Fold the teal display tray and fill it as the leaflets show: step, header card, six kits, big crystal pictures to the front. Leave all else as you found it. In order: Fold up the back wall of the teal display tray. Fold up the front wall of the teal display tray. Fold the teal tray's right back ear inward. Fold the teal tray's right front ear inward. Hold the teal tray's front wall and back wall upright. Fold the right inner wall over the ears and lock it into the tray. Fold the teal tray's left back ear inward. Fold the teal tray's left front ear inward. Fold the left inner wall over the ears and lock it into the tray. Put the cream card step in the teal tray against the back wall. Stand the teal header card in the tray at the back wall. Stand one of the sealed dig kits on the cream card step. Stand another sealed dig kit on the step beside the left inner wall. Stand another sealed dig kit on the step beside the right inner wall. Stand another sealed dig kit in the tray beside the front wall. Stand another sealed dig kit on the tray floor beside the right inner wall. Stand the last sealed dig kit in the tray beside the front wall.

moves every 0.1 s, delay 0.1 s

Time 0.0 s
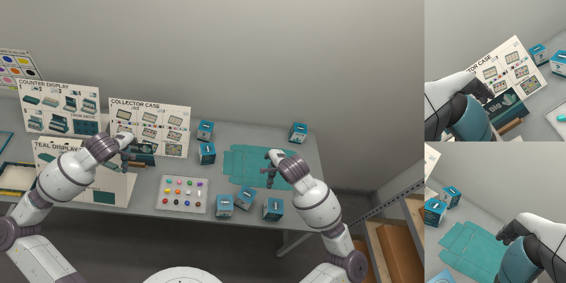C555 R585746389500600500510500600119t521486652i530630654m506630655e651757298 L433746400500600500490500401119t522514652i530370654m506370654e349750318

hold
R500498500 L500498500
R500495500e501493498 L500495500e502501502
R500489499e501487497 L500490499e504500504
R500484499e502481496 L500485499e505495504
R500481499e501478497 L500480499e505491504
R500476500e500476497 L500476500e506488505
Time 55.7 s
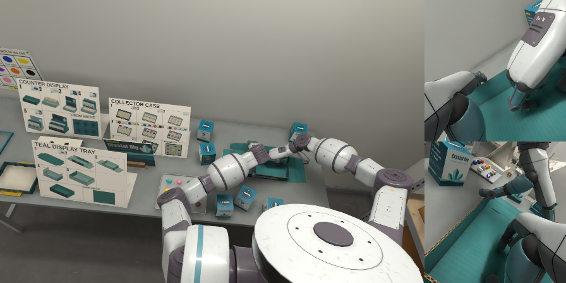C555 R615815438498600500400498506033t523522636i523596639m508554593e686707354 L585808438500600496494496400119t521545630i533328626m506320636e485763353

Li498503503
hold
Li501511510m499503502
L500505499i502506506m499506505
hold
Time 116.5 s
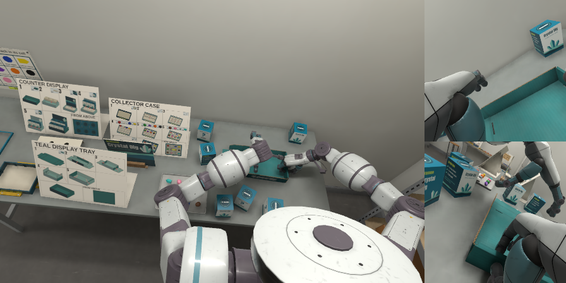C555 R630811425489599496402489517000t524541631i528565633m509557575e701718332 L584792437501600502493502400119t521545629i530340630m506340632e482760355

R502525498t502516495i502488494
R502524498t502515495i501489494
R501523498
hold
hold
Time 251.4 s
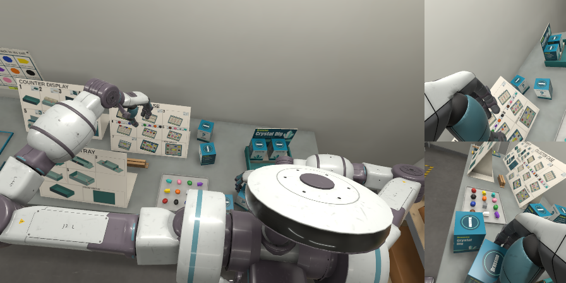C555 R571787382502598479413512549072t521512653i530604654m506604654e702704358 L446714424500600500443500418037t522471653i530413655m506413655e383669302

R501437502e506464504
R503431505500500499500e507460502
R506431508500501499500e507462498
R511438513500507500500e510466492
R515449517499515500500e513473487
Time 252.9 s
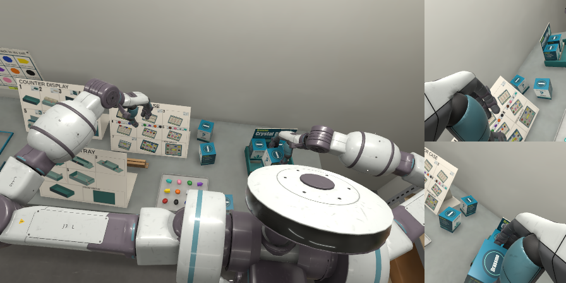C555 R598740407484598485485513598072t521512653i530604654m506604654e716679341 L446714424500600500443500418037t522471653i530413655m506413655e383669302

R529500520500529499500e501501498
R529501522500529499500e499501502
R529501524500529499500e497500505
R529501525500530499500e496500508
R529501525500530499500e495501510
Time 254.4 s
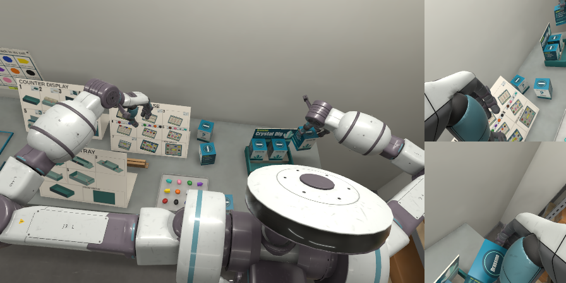C555 R642743442485598515597513518072t521512653i530604654m506604654e710681353 L446714424499600500443500418037t522471653i530413655m506413655e383669302

R510557509e494522505
R506556504e496522502
R502542501e497516500
R500523499
hold
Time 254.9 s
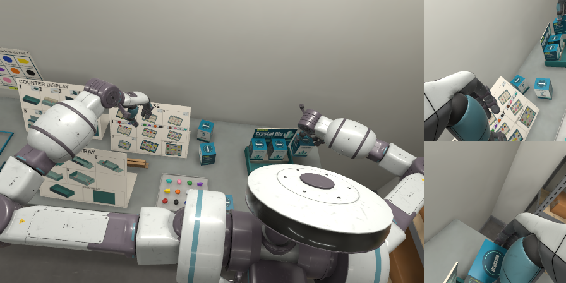C555 R647766446487598516599512505072t521512653i530604654m506604654e706691356 L446714424499600500443500418037t522471653i530413655m506413655e383669302

hold
hold
R500500500
R496507505
R487518512
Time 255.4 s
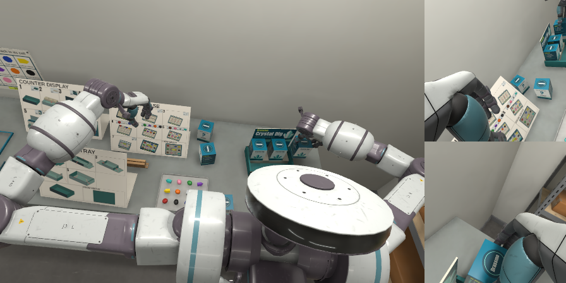C555 R647768446488598517599512506072t521512653i530604654m506604654e706691356 L446714424500600500443500418037t522471653i530413655m506413655e383669302

R479523514
R475517510
R475507504
R475501499e487503514
R475500497e487501514
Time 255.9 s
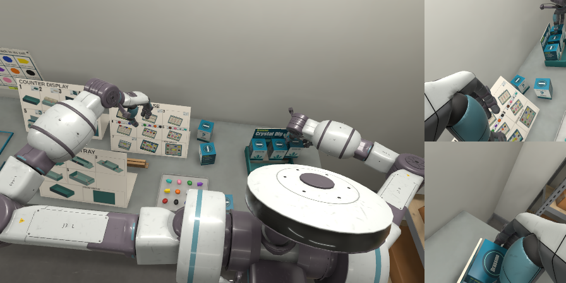C555 R638776451488598516599512505072t521512653i530604654m506604654e699697364 L446714425499600500443500418037t522471653i530413655m506413655e383669302

R474500497
R480501498
R489501499
R499501500
R503501500
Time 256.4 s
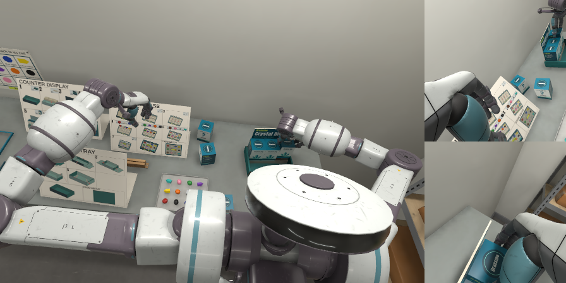C555 R627777450488598517599511506072t521512653i530604654m506604654e694698370 L445714424500600500443500418037t522471653i530413655m506413655e383669302

R504505500
R502510500
R501511501
hold
hold
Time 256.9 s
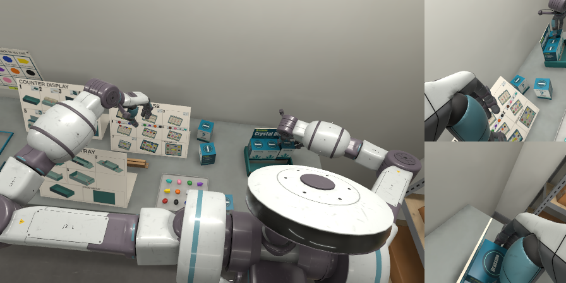C555 R628780450487598517599512506072t521512653i530604654m506604654e694700369 L446714424500600500443500418037t522471653i530413655m506413655e383669302

R500501499500501500500
hold
hold
Rt501508500i499495500m500497500
Rt500503500i500498500m500499500
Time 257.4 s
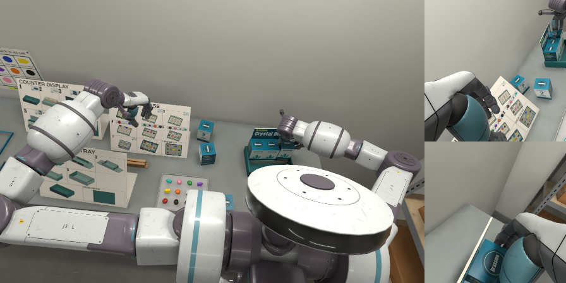C555 R628780450487598517599512505072t522512653i530604654m506604654e694700369 L446714424500600500443500418037t522471653i530413655m506413655e383669302

R500500500t500499500i500501500m500501500
R500498500
R499494500t500499500i500501500m500501500
R499488501t500499500i500501500m500501500
R500479501t500497500i500503500m500503500e502488501
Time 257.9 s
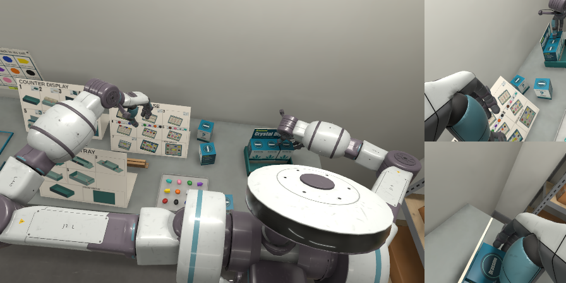C555 R628779450487598517599512505075t522510653i530605654m506606654e694700369 L446714424500600500443500418037t522471653i530413655m506413655e383669302

R500473500t500495500i500505500m500505500e503485501
R500479500m500504500
R500492499t500498500m500502500
hold
hold
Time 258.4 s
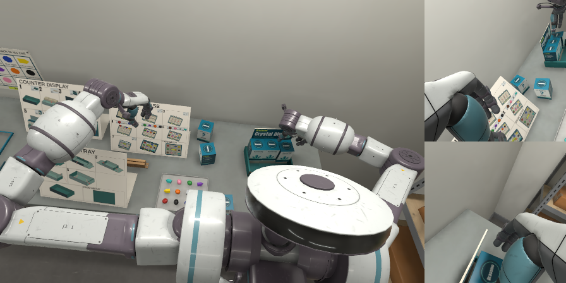C555 R628770450487598517599512505084t522506653i530610654m506610654e695695369 L446714424500600500443500418037t522471653i530413655m506413655e383669302

hold
R500473500t500497500i500503500m500503500
R499449499500499500500t500493500i500506500m500506500e505478500
R493445494500493500500t500493500i500507500m500507500e507474498
R487466486500485499500e507482495
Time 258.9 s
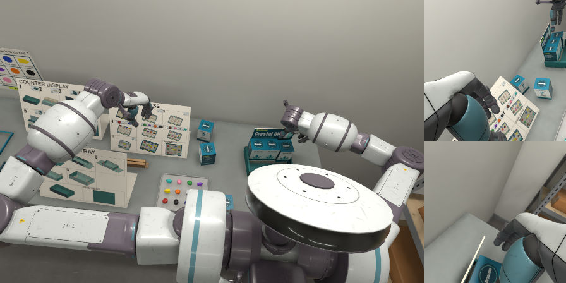C555 R628760451487598517599512505090t522503653i530613654m506613654e696691369 L446714425500600500443500418037t522471653i530413655m506413655e383669302

R480488479500478499500e509492492
R477500476501474499500e510496490
R474508473500472499500e510500490
R474507473501471500500e510500489
R474506472501471500500e510500488
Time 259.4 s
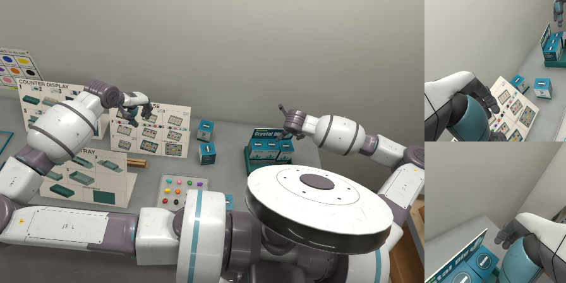C555 R618753441484598512591510541099t521498653i530618654m506618654e700687365 L446714424500600500443500418037t522471653i530413655m506413655e383669302

R474508472500471500500e510501489
R473507472500472500500e509501489
R473508473501472500500e508502490
R473507473501471501500e508501489
R474509473501471501500e508502490
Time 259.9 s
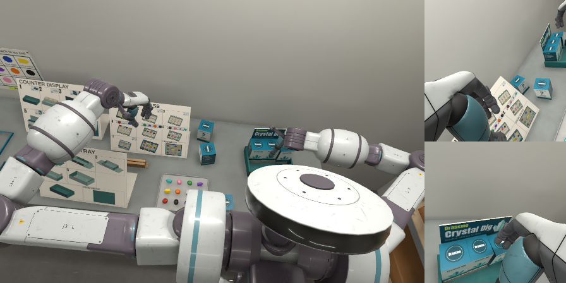C555 R604757428481598505560508579099t522498653i530618654m506618654e704687360 L446714424500600500443500418037t522471653i530413655m506413655e383669301

R474508473501472501500e507502491
R473508473501472501500e506502492
R473507473501471501500e504501494
R473508473500471501500e503501496
R474509473500471501500e502502498
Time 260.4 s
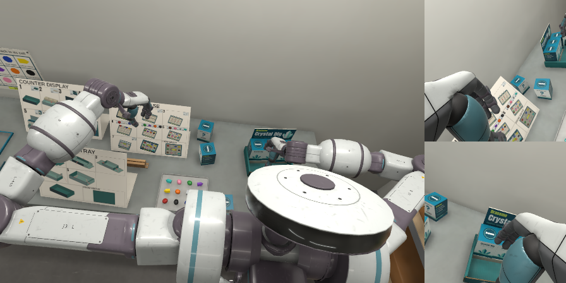C555 R590761414482598497514506599099t522498653i530618654m506618654e706687357 L446714424500600500443500418037t522471653i530413655m506413655e383669302

R473508473500472502500e500500500
R473508473500472502500
R473507474500472502500
R473508474500471502500
R473508473500471502500e490496512
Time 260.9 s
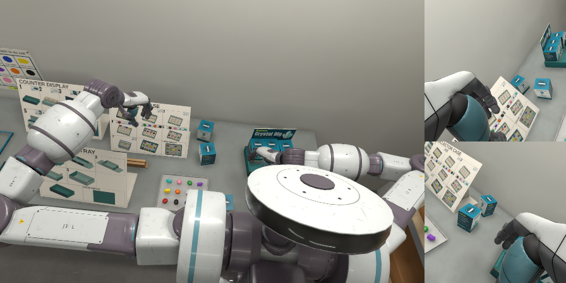C555 R576765401485598489465505594099t522498653i530618654m506618654e705688358 L446714424500600500443500418037t522471653i530413655m506413655e383669302

R473508474500471502500e487493517
R473507474500472502500e483492521
R473509474500472502500e479492524
R472508474500472502500
R472507473499471502500
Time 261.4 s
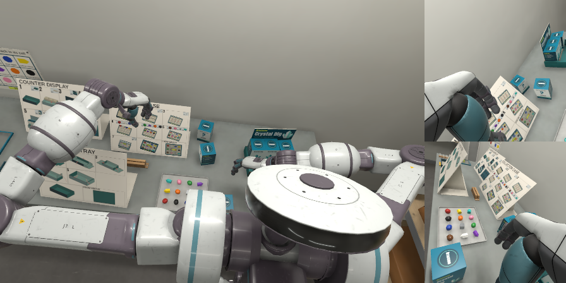C555 R562769388490598484424503565099t522498653i530618654m506618654e699685367 L446714424499600500443500418037t522471653i530413655m506413655e383669302

R472508473499472501500
R472508474499472501500
R472508474499472501500
R473507475499472501500e450479533
R476507476499475501500e452484529
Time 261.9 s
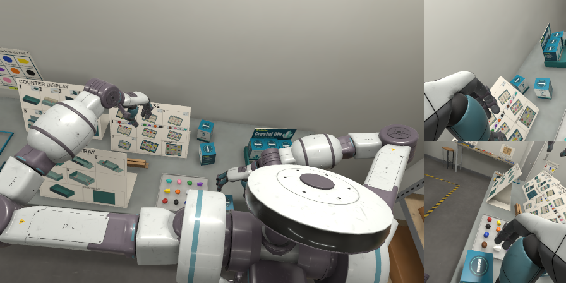C555 R547773375497598480402501521099t522498653i530618654m506618654e681677384 L446714424499600500443500418037t522471653i530413655m506413655e383669302

R484505485500484501500e469491517
R494503494e488499507
Re499499500
hold
hold
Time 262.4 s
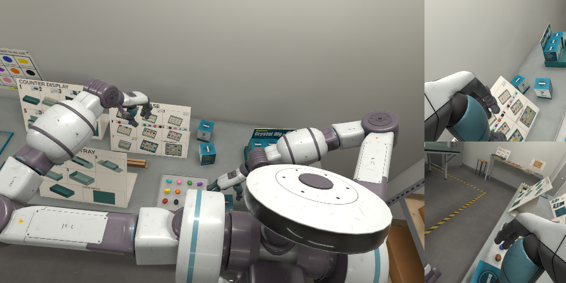C555 R540774368501598480400501496099t522498653i530618654m506618654e668673393 L445714424500600500443500418037t522471653i530413655m506413655e383669302

hold
hold
R499500500
hold
hold
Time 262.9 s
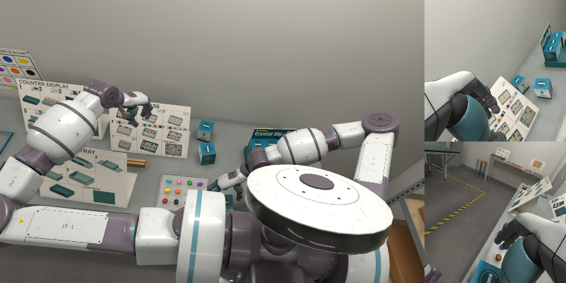C555 R540774368501598480400500497099t522498653i530618654m506618654e668673393 L445714424500600500443500418037t522471653i530413655m506413655e383669302

hold
hold
hold
R504520506t500504500i500496500m500496500
R508538510t500502500i500498500m500499500
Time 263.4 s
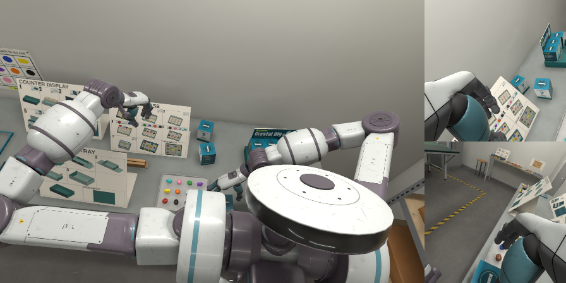C555 R540775369501598480400500497099t522498653i530618654m506618654e668673393 L446714424500600500443500418037t522471653i530413655m506413655e383669302

R508544508t500506501i500495501m500498500e500527500
R505534505t500502500i500497500m500498500e497520501
R501525502500500500500t500503500i500497500m500499500e496515501
R500519500t500505500i500496500m500498500e496513500
R499511499t500499500i500501500m500499500
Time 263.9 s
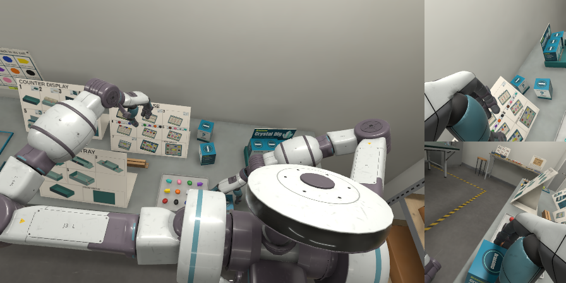C555 R543792371501598479400500497089t522504654i530612655m506615654e668684393 L446714424499600500443500418037t522471653i530413655m506413655e383669302

Rt500499500
Ri500502500m500499500
hold
hold
hold
hold
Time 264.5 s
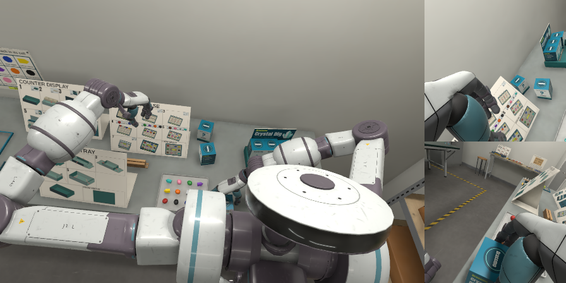C555 R543794371501598479400500497089t522504654i530613655m506613654e667686393 L446714424500600500443500418037t522471653i530413655m506413655e383669302

R501499500
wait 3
Ri500499500m500498500
Rt500504500i500496500m500495500
Rm500495500
Ri500495500m500495500
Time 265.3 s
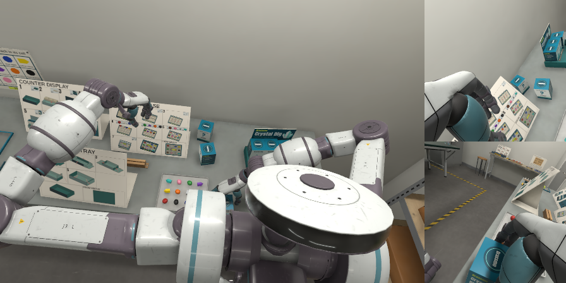C555 R543794371501598479400500497086t522504654i530612655m506611654e668685393 L446714424500600500443500418037t522471653i530413655m506413655e383669302

Rt500503500i500495500m500495500
Rt500503500i500495500m500501500
Rt500503500i500495500m500502500
Rt500503500i500500499
Rt500499500i500501500m500499500
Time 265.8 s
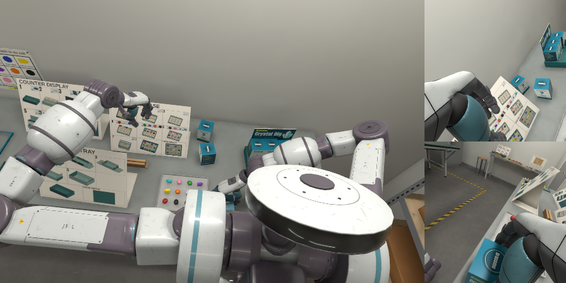C555 R543794371501598479400500497076t522509654i530605655m506608654e668685393 L446714424500600500443500418037t522471653i530413655m506413655e383669302

Rt500503500i500498500m500498500
Rt500507500i500494500m500497500
Rt500510500i500492500m500496500
hold
Rt500510500i500491500m500496500
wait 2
R500494500t501511499
R501486501
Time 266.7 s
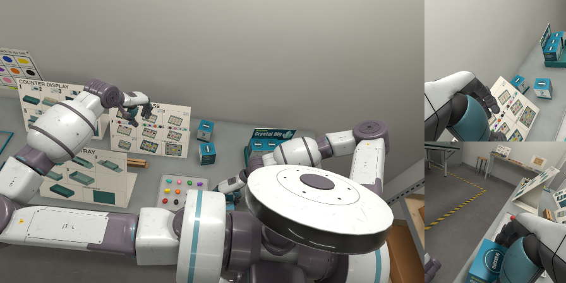C555 R543794371501598479400500497071t521512654i530603655m506604655e668685393 L446714424500600500443500418037t522471653i530413655m506413655e383669302

R505478506
R512474512
R523473523
R533475533
R540476540
